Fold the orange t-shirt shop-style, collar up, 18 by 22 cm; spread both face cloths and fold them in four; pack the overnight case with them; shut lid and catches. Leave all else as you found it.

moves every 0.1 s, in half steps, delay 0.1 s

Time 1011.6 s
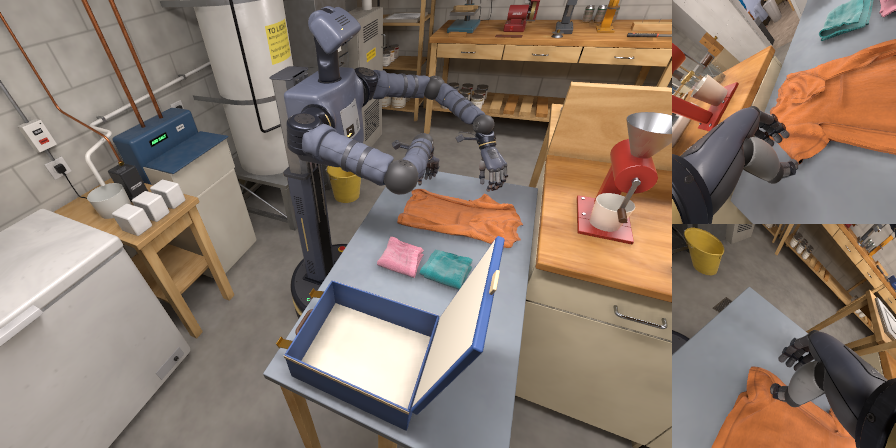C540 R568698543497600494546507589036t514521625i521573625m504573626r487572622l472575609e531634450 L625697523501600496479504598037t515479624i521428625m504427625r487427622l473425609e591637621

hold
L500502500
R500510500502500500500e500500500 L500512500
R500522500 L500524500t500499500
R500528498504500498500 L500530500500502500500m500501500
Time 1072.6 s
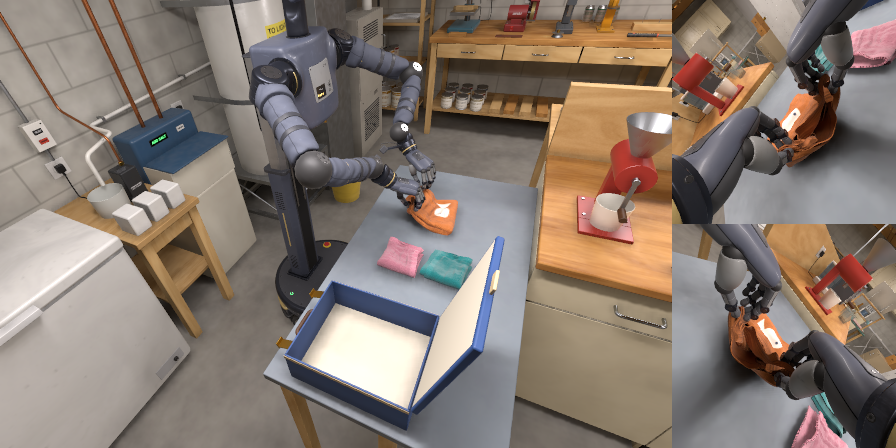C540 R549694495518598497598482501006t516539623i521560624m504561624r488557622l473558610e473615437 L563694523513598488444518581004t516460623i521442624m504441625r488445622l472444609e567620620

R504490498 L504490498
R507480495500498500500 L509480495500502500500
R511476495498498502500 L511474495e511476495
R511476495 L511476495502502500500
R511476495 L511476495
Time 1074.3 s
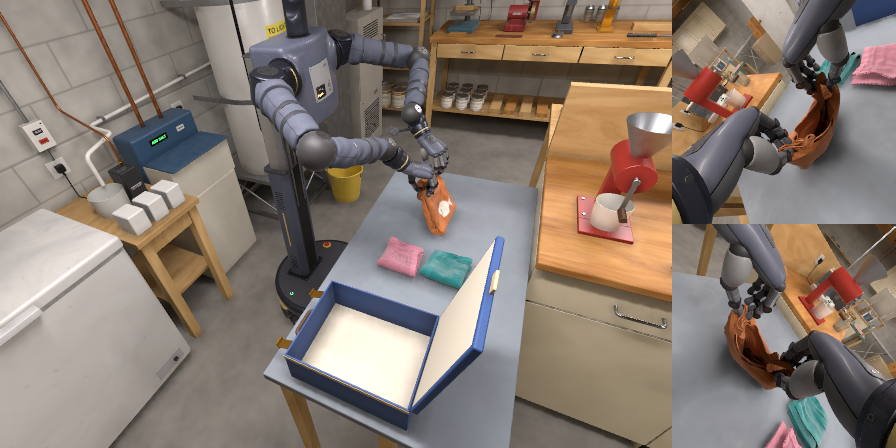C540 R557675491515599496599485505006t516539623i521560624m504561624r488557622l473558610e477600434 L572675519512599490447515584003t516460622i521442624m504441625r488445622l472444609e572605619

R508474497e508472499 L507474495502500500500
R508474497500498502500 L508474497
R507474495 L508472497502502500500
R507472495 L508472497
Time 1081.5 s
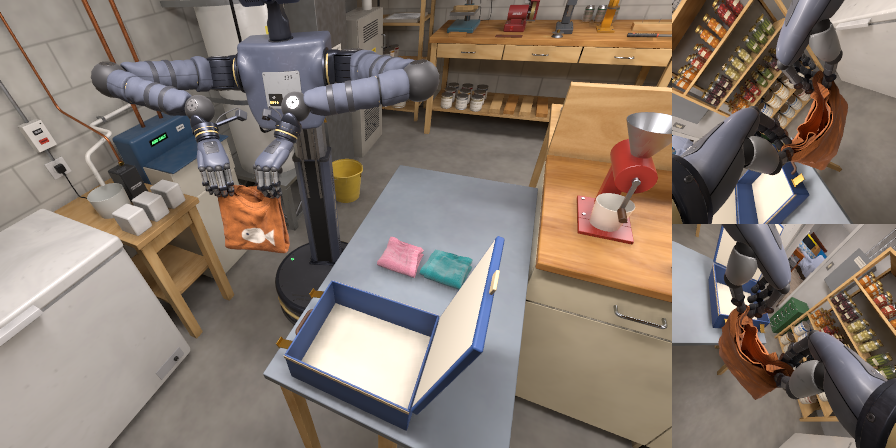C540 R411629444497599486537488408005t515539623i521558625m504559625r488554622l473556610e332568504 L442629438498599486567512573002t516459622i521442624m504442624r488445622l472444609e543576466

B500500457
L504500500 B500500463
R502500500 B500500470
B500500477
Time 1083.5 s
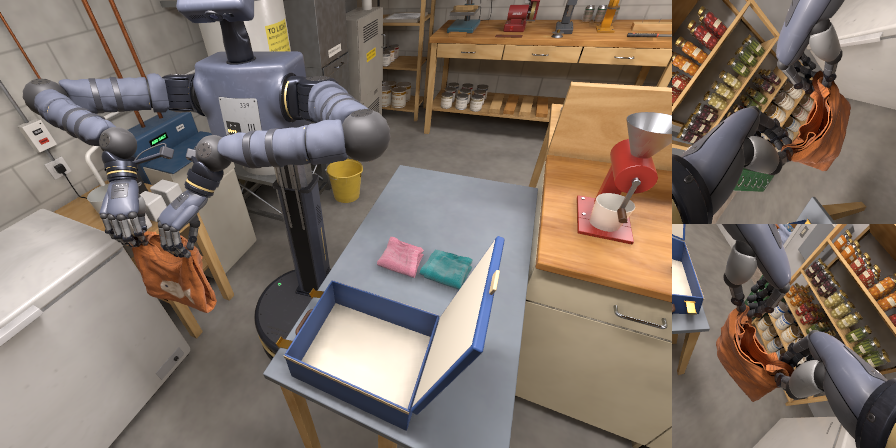C540 R371629396495599487521488403005t515539623i521558625m504559625r488554622l473556610e304568474 L401629385495599487578512561002t516459622i521442624m504442624r488445622l472444609e504576398

B565500499
B561500499
B557500499
B552500499
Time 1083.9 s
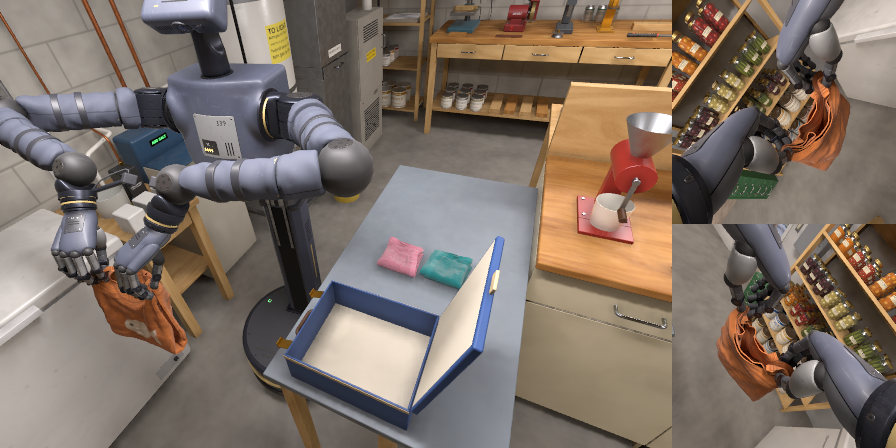C540 R360629367495599487521488403005t515539623i521558625m504559625r488554622l473556610e292568443 L390629356495599487579512561002t516459622i521442624m504442624r488445622l472444609e492576366

B545500500
B538500500
B530500500
B521500500
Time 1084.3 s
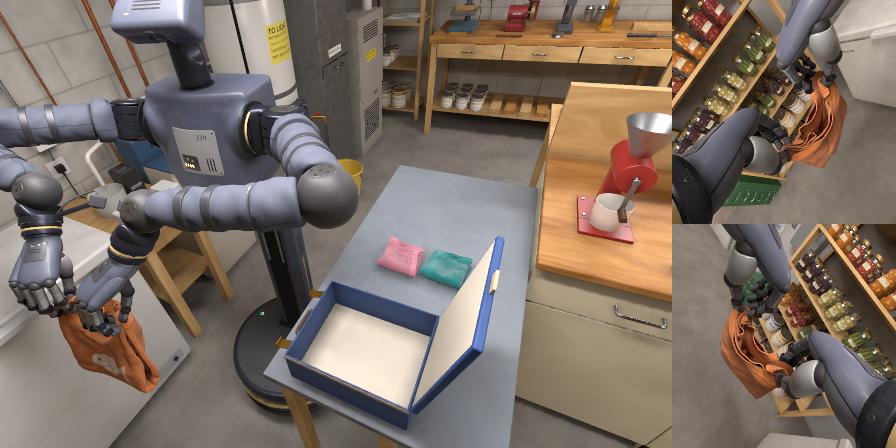C540 R355629352495599487520488403005t515539623i521558625m504559625r488554622l473556610e287568430 L385629341495599487579512561002t516459622i521442624m504442624r488445622l472444609e487576353

B512500500
B504500501
B500500505
B499500513
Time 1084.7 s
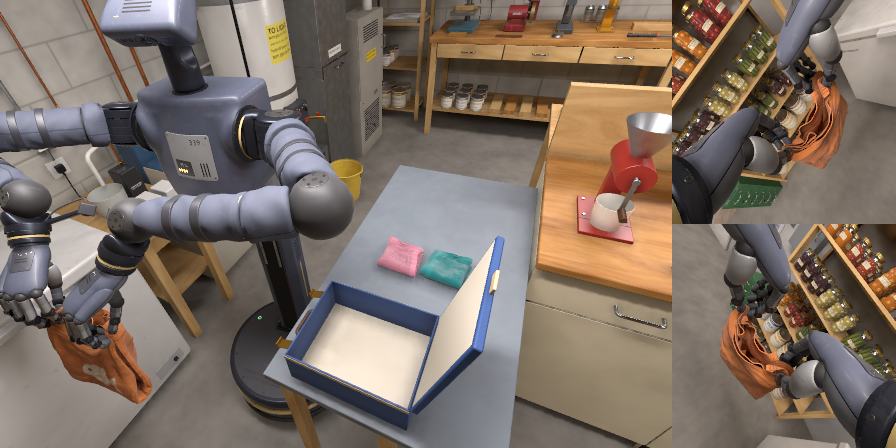C540 R353629348495599487521488403005t515539623i521558625m504559625r488554622l473556610e285568424 L383629337495599487579512561002t516459622i521442624m504442624r488445622l472444609e485576347

B500500522
B500500530
R504502496 L504502496 B500500537
B500500544
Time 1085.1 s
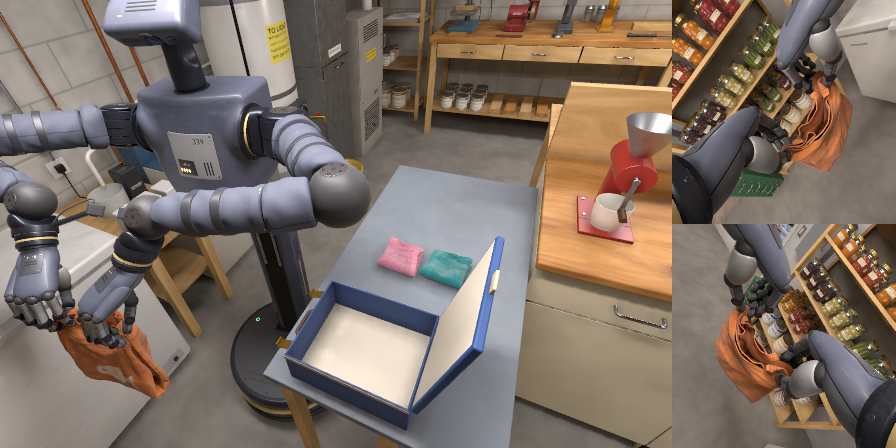C540 R361629344496599487527488405005t515539623i521558625m504559625r488554622l473556610e287568417 L392629336496599486574512566002t516459622i521442624m504442624r488445622l472444609e492576352

B500500550
L502498504 B500500556
R502498500 B500500562
B500500567
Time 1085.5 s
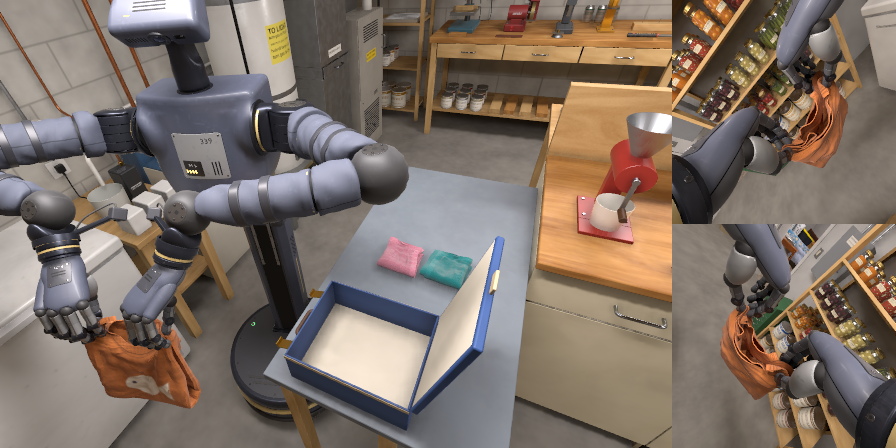C540 R384629337498599486544488411005t515539623i521559625m504559625r488554622l473556610e299568393 L415629334499599486561512578002t515459622i521442624m504442624r488445622l472444609e512576369

B500500572
B500500576
L502498502 B500500579
R500498504500498500500 B500500581
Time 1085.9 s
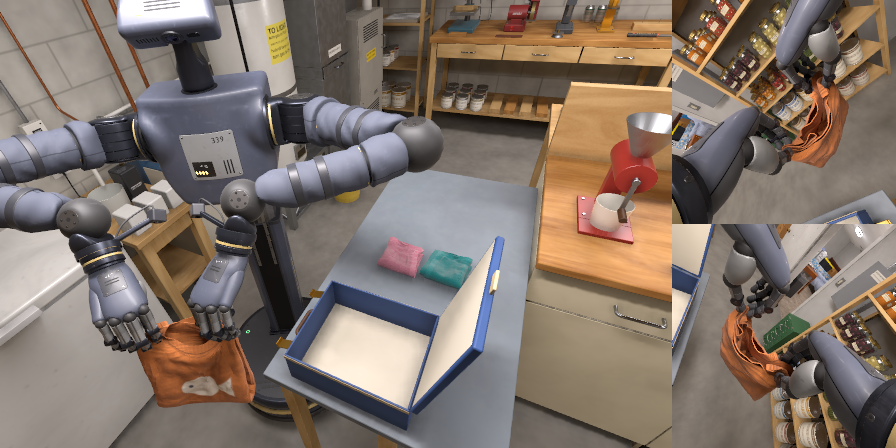C540 R412629333502599486563488423005t516539623i521559625m504559625r488554622l473556610e317568369 L444629338502599486542512590002t515459622i521442624m504442624r488445622l472444609e530576393

R500500502 B500500583
B500500584
B500500585
R500498502 B500500585
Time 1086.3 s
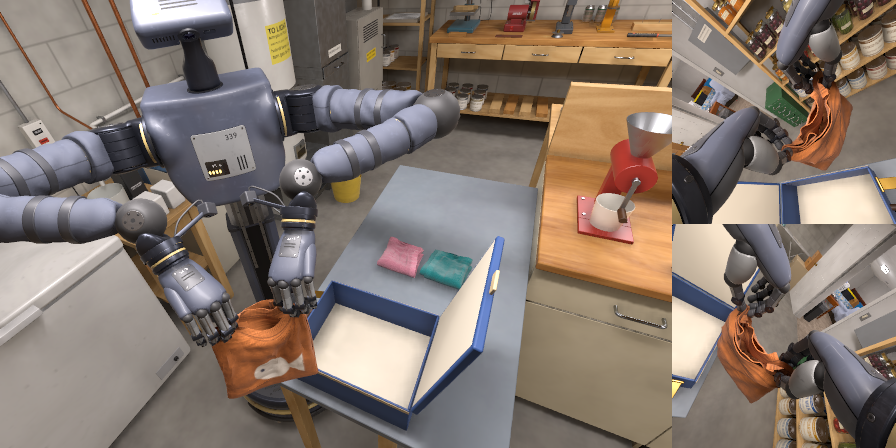C540 R440629336505599487578488439005t516539623i521559625m504559625r488554622l473556610e336568352 L470629347505599487521512597002t515459622i521442624m504442624r488445622l472444609e541576416

B500500584
B500500581
B500500578
Ri499495498 B500500575
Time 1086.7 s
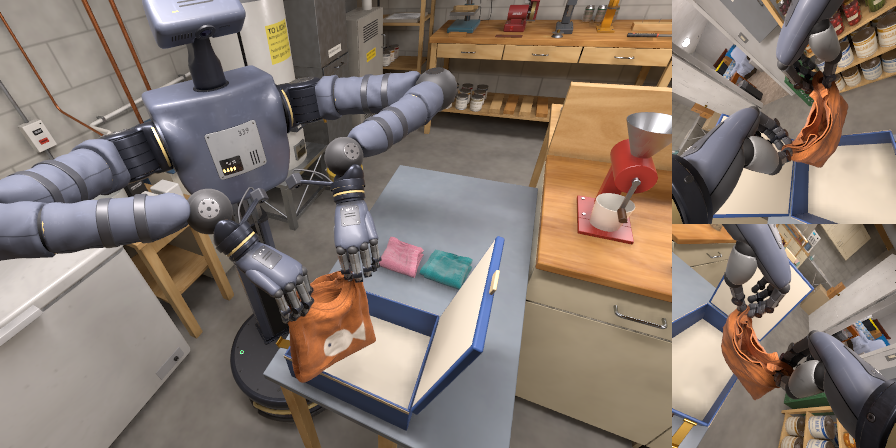C540 R470629347508599488591488460005t516539623i521559625m504559625r488554622l473556610e365568336 L497629365508599488497512599002t515459622i521443624m504442624r488445622l472444609e548576449

B500500572
B500500567
B500500561
R498500500i500495499 L498500500 B500500555
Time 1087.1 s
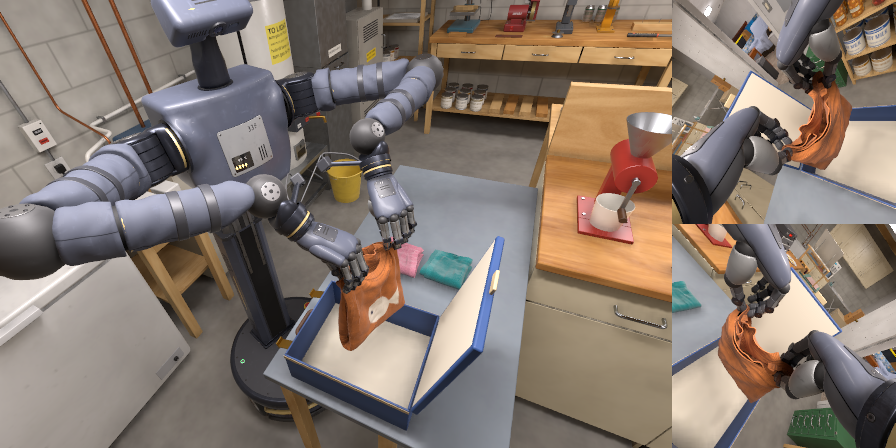C540 R493629361510599490597488480005t516539623i520559625m504559625r488554622l473556610e393568329 L515629384510599490476512596002t515459622i521443624m504442624r488445622l472444609e548576478

B500500550
L498500498 B500500543
R498500498l500499500 B500500536
B500500528
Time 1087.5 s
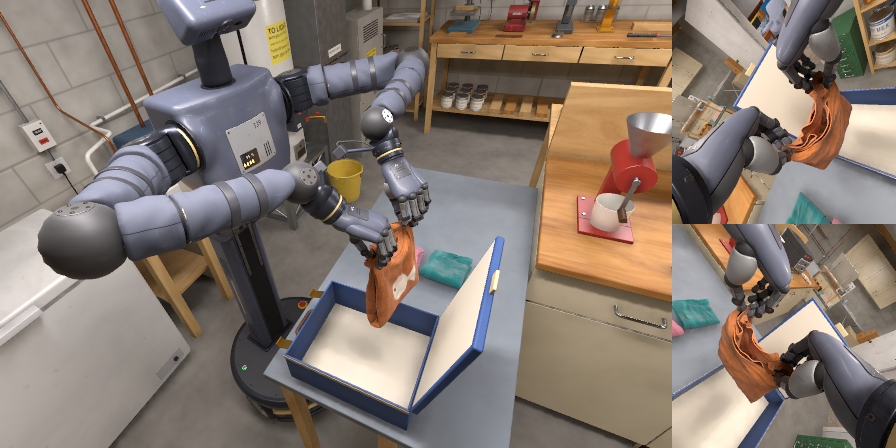C540 R507629373511599492599488494005t517539623i521558625m504559625r488554622l473556610e414568327 L525629399512599492463512592002t515459622i521443624m504442624r488445622l472444609e544576498

L498498498 B500500520
B500500512
R498498496500502500500 L498498496 B500500505
hold
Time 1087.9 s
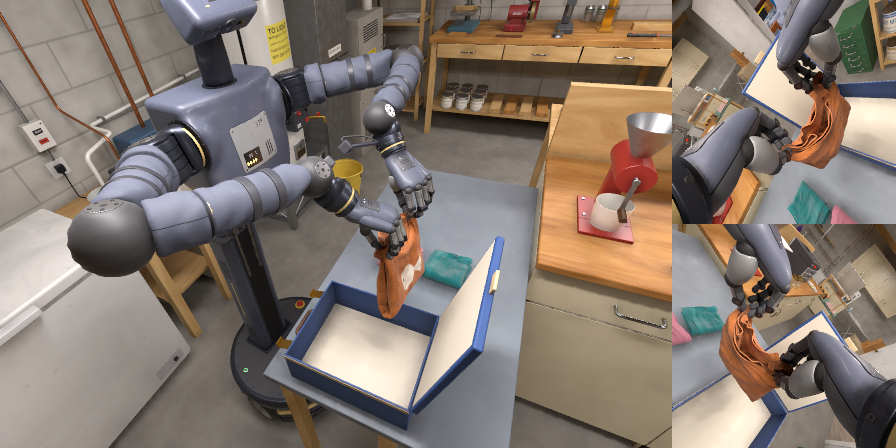C540 R511629378512599492599488500005t517539623i521558625m504559625r488554622l473555610e422568328 L528629405512599492458512590002t515459622i521443624m504442624r488445622l472444609e541576506

hold
hold
R500500502 L500500502
hold
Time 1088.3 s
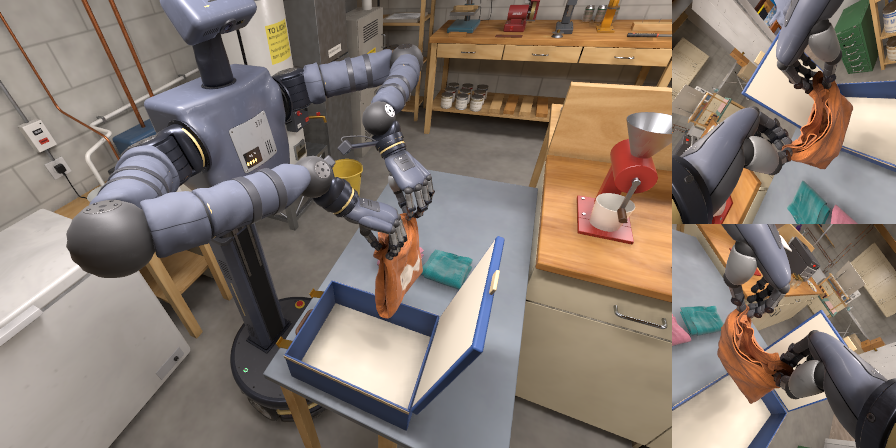C540 R511629378512599492599488499005t517539623i521558625m504559625r488554622l473555610e422568328 L528629405512599492458512590002t515459622i521443624m504442624r488445622l472444609e541576506

hold
hold
hold
hold
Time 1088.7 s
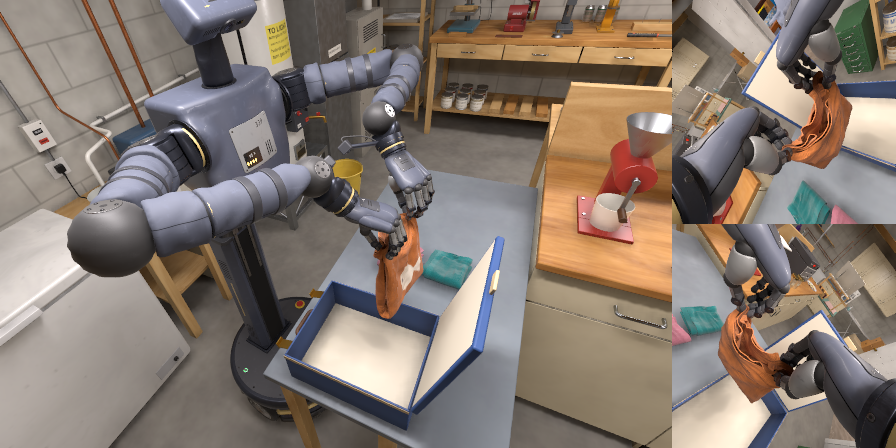C540 R511629378512599492599488499005t517539623i521558625m504559625r488554622l473555610e422568328 L528629405512599492458512590002t515459622i521443624m504442624r488445622l472444609e541576506

hold
hold
hold
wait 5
R499500488500498500500 L497498488500498500500
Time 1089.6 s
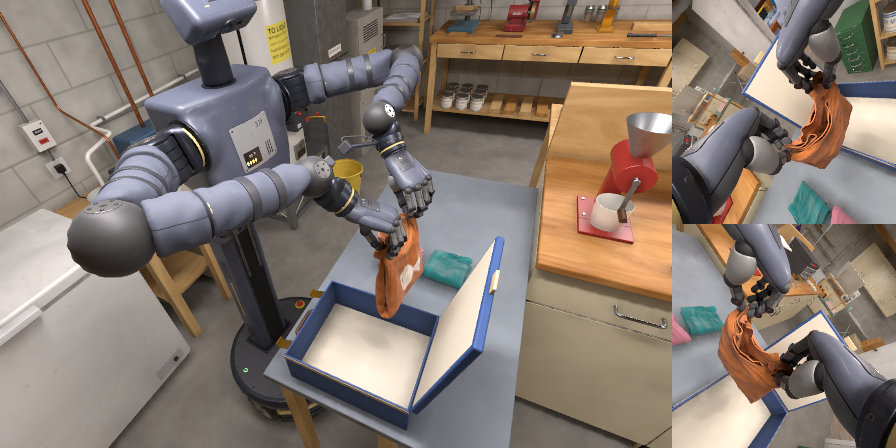C540 R511629378512599492599488499005t517539623i521558625m504559625r488554622l473555610e422568328 L528629405512599492458512590002t515459622i521443624m504442624r488445622l472444609e541576506

R497500474 L495498476
R496502466500496500500 L492498469500498500500
R494502466 L492500469500496500500
R494502468500498500500 L493498471500496500500
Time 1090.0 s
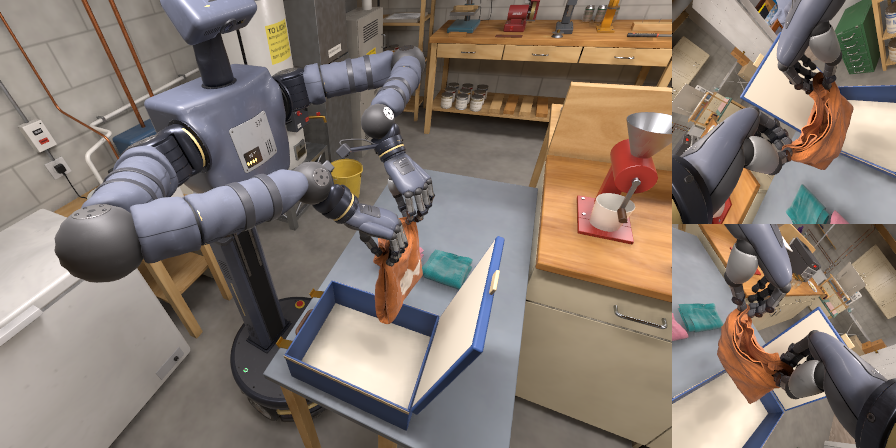C540 R510629373512599492599488501005t517539623i521558625m504559625r488554622l473555610e419569326 L527628400512599493457512589002t515459622i521443624m504442624r488445622l472444609e541576501

R497500470500496500500 L495498472
R497500472 L495498472500496500500
R497502470500496500500 L493500473
R496502468 L493498471500496500500
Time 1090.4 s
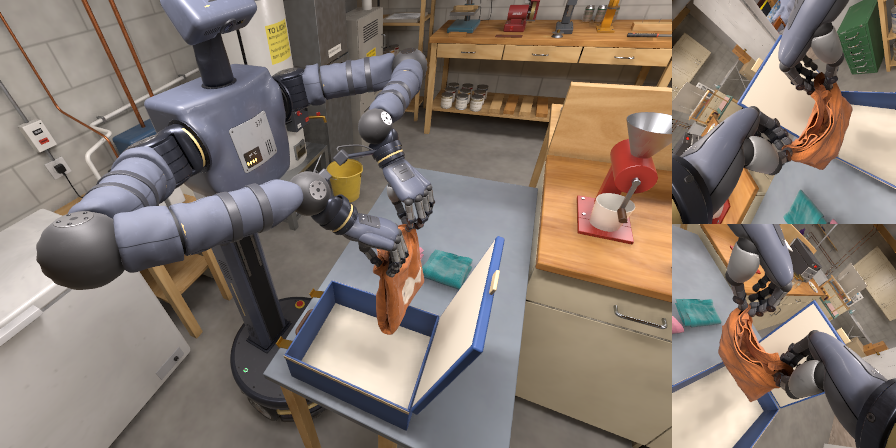C540 R510629366512599493599488503005t517539623i521558625m504559625r488554622l473555610e414570325 L526628394512599493454512588002t515459622i521443624m504442624r488445622l472444609e541576494

R496502468500496500500 L493498471
R497500470 L493498471500498500500e494492466
R497500470500498500500 L493498473500498500500
R497500472500496500500e482496498 L495498472498496500500
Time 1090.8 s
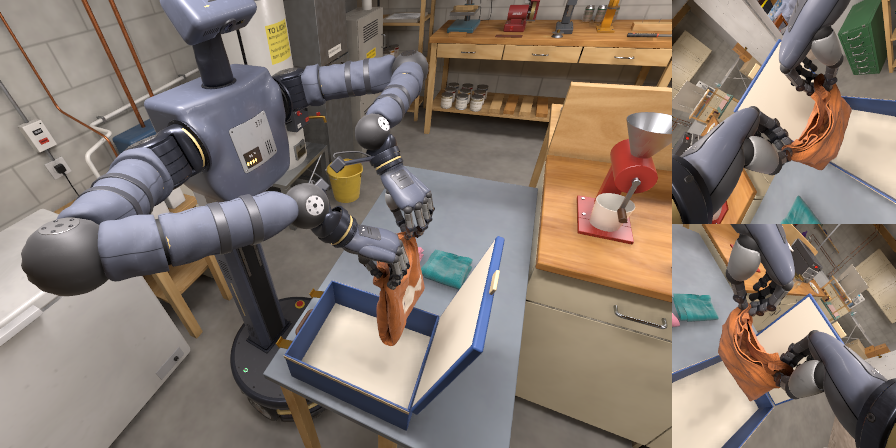C540 R509630359512599493599488505005t517539623i521558625m504559625r488554622l473555610e409571324 L524628387512599494452511587002t515459622i521443624m504442624r488445622l472444609e540575487

R497502472 L495500472498496500500
R497504472500496500500 L495500474500496500500
R497504472 L497502476
R499506476 L497504476
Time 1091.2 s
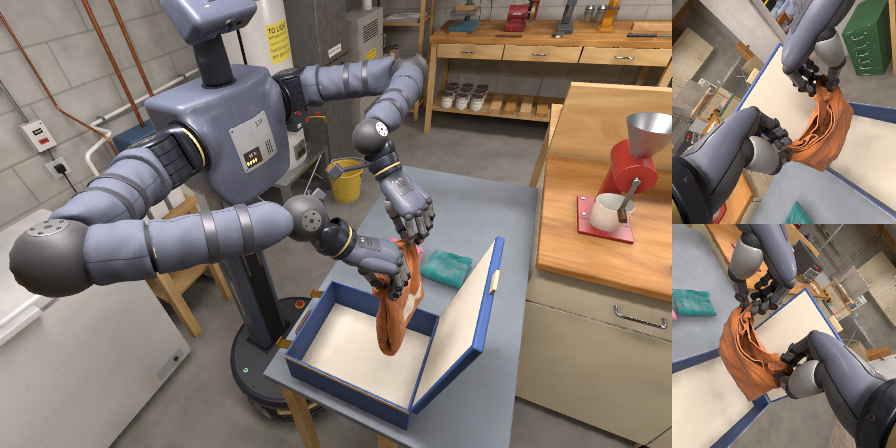C540 R508630353512599494599489508005t517539623i521558625m504559625r488554622l473555610e406571324 L523628381512599494450512586002t515459622i521443624m504442624r488445622l472444609e539575480

R500508480 L497506478
R500510482 L500508482
R500510482 L502508484
R502512484 L500510484
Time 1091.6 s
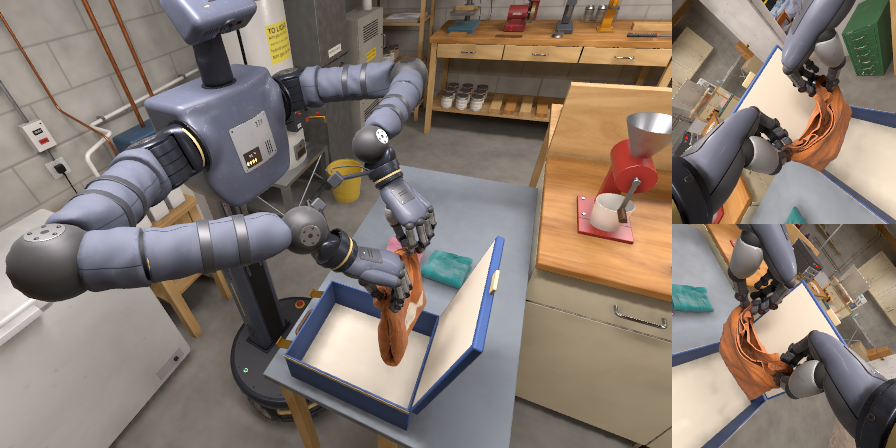C540 R508632348512599494599489508005t517539623i521558625m504559625r488554622l473555610e404573323 L523630376512599494450511586002t515459622i521443624m504442624r488445622l472444609e538577475

R502512484 L500510484
R502512484 L502510484
R500512484 L502512484
R500514486 L500514486
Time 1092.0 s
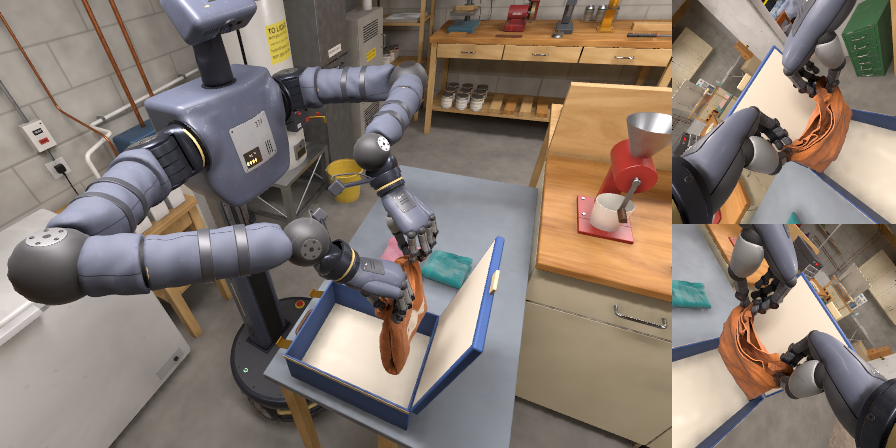C540 R509635345512599494599489508005t517539623i521558625m504559625r488554622l473555610e404574323 L523632373512599494450512586002t515459622i521443624m504442624r488445622l472444609e537578473

R501514488 L501514488
R501516492 L501514492
R503518494 L503518494
R504520496 L504520496e497504492
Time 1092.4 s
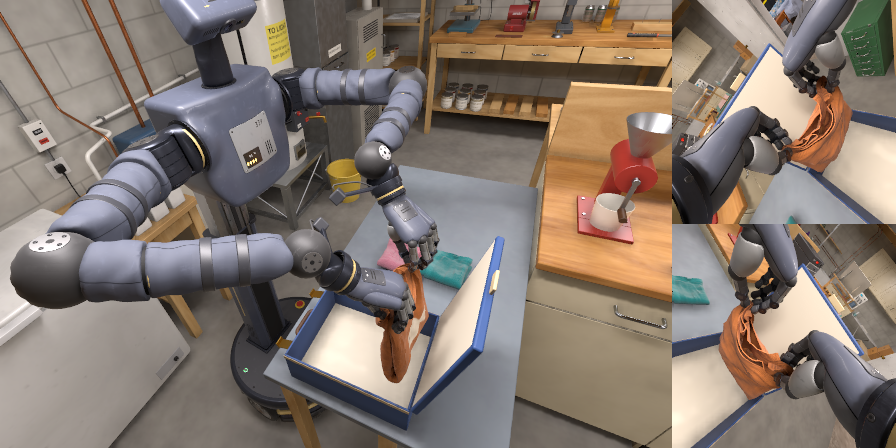C540 R509638343512599494599489508005t517539623i521558625m504559625r488554622l473555610e404575323 L524635371512599494450512586002t515459622i521443624m504442624r488445622l472444609e536580470

R504522498e504502500 L502522498
R502522500 L502520498
R502520500 L502522500
R502524498 L502522500
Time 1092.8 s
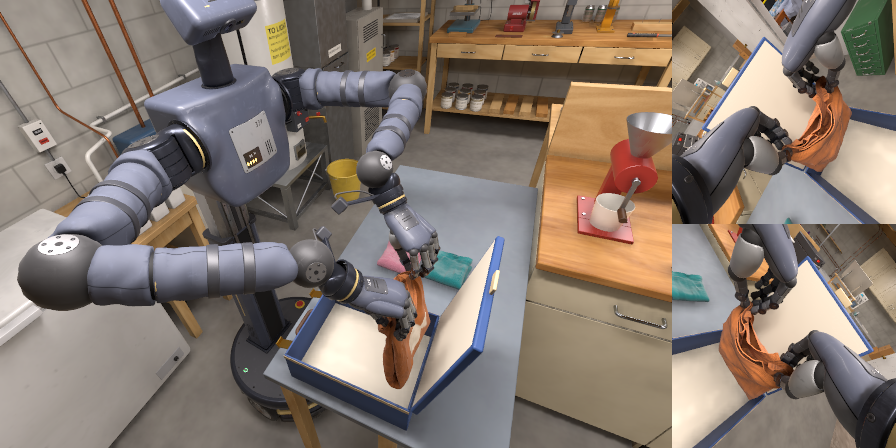C540 R510643342512599494599489508005t517539623i521558625m504559625r488554622l473555610e405576323 L524640370512599494450512586002t515459622i521443624m504442624r488445622l472444609e536582469

R502524498 L502522500
R502524498 L502524498
R502522500 L504522498
R502522500 L502522498
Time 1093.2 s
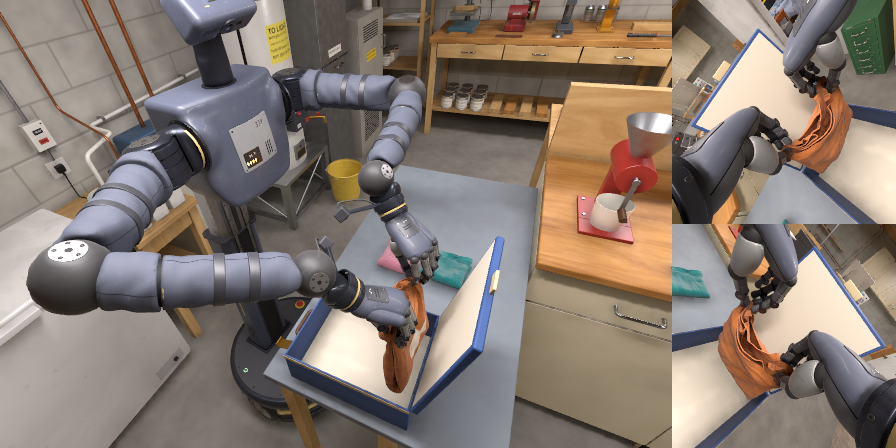C540 R510648341512599494599489508005t517539623i521558625m504559625r488554622l473555610e406579323 L525645370512599494450512586002t515459622i521443624m504442624r488445622l472444609e536585469

R502520500 L502522500
R502512500 L500514500
hold
hold
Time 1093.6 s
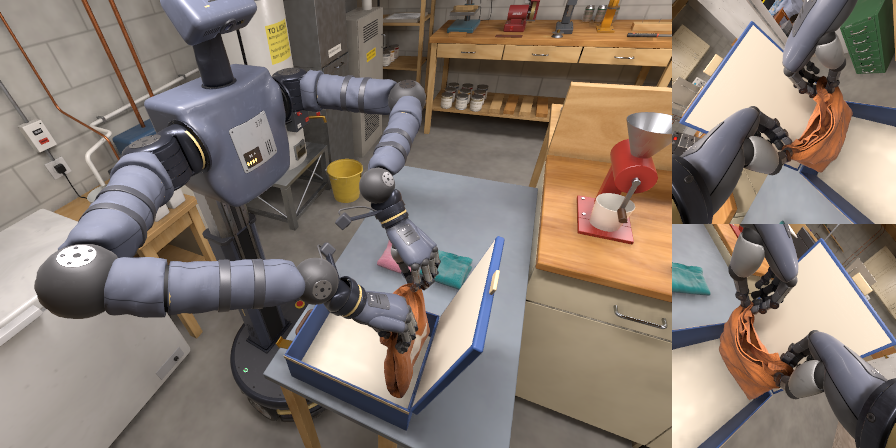C540 R511652341512599494599489508005t517539623i521558625m504559625r488554622l473555610e408581323 L525649369512599494450512586002t515459622i521443624m504442624r488445622l472444609e536588468

hold
hold
hold
L502498502
hold
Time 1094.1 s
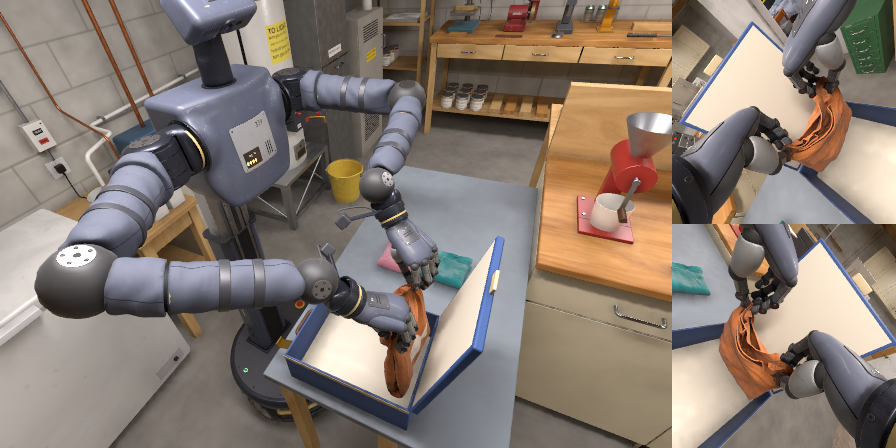C540 R511652341512599494599489508005t517539623i521558625m504559625r488554622l473555610e408581323 L525648369512599494450512586002t515459622i521443624m504442624r488445622l472444609e536588468

hold
L500500500
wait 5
R500510500 L500510500
R498522500 L498522502
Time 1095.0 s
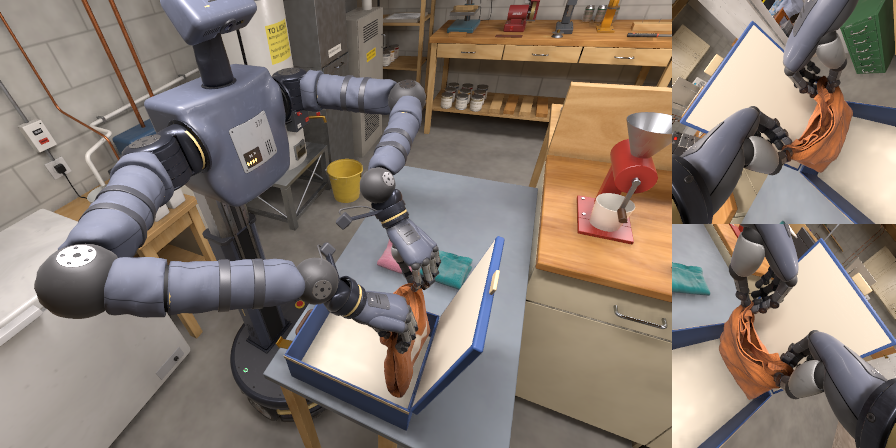C540 R511652341512599494599488508005t517539623i521558625m504559625r488554622l473555610e408581323 L525648369512599494450512586002t515459622i521443624m504442624r488445622l472444609e536588468

R498528502 L498528502
R498528502 L498528500
R498528502 L498528500e498510496
R496526502 L496526502
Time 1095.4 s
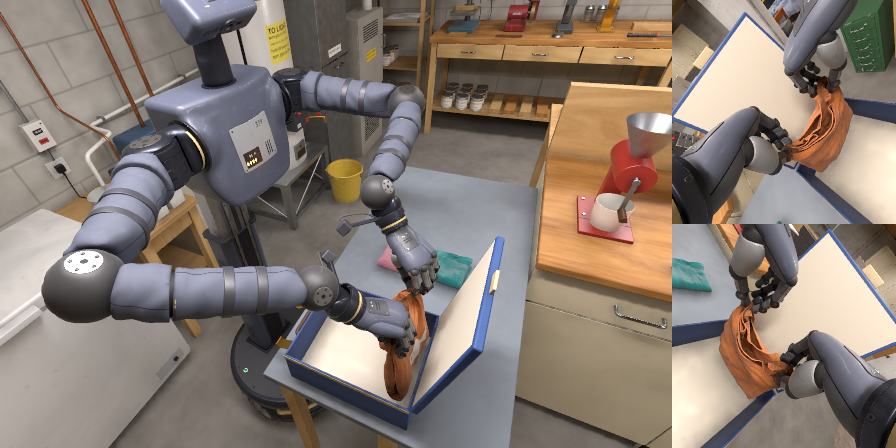C540 R510657341512599494599489508005t517539623i521558625m504559625r488554622l473555610e408584323 L525654370512599494450512586002t515459622i521443624m504442624r488445622l472444609e535591468

R496526500 L496524502
R496524500 L494524503
R494522503 L493522505
R493520505 L491522505
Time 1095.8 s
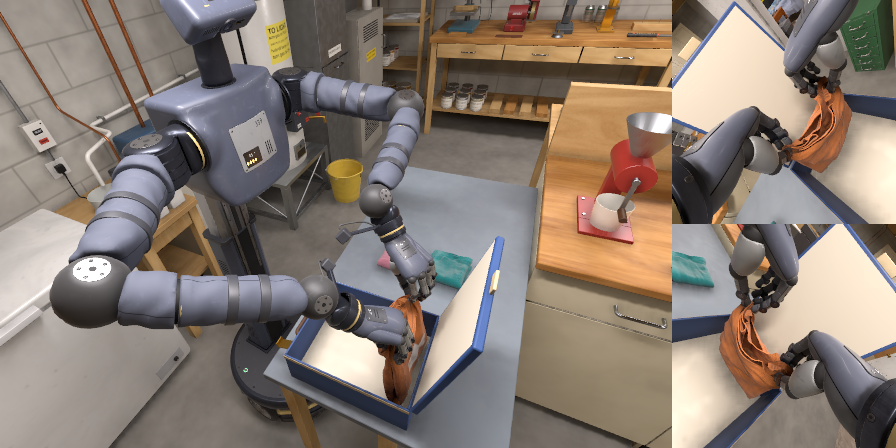C540 R510663342512599494599489508005t517539623i521558625m504559625r488554622l473555610e409587323 L524659370512599494450512586002t515459622i521443624m504442624r488445622l472444609e535594468

R489518505 L489520507
R489516505 L487518508
R489516505 L487516508
R489516507e498506500 L487516506
